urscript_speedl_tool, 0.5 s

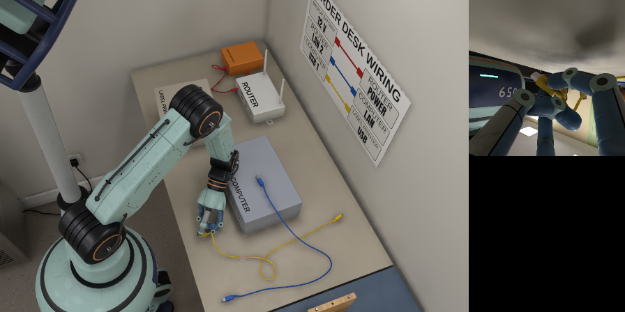R -92 1280 563, -28 59 -75, 79 -30 -53, 17, tips 0 28 102, 11 3 136, -10 3 136. Base. Camera 1308, 1 83 56, 100 -1 0

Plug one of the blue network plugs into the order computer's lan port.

speedl(in_tool([0.001, -0.001, 0.001, 0.00, 0.00, 0.00]), a=5)
rq_move(193)
set_thumb([0.000, 0.000, -0.002])
set_index([0.046, 0.020, 0.023])
set_middle([-0.045, 0.020, 0.022])
set_base([0.000, 0.000, 0.000])
